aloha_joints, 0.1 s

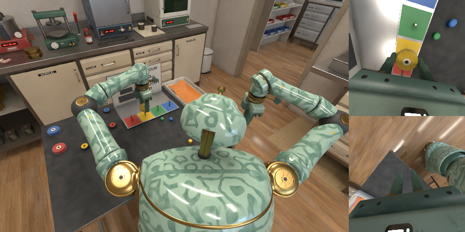R joints 140 59 -90 120 -110 131 -72, 442 -254 130, 0 0 -100, -100 0 0, 22. L joints 132 40 -101 87 146 -117 27, 598 237 77, 0 1 -100, -85 -53 0, 56. Torso joints 136. Base. Camera -129 101 691, 73 -3 -68, -2 -100 2
[2.302, 0.705, -1.755, 1.523, 2.545, -2.047, 0.479, 0.51, 2.449, 1.027, -1.574, 2.103, -1.924, 2.280, -1.261, 0.20, 0.136, 0.000, 0.000, 0.000]

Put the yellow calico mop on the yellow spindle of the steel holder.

[2.300, 0.704, -1.754, 1.521, 2.543, -2.046, 0.477, 0.46, 2.449, 1.027, -1.574, 2.103, -1.924, 2.280, -1.261, 0.20, 0.136, 0.000, 0.000, 0.000]
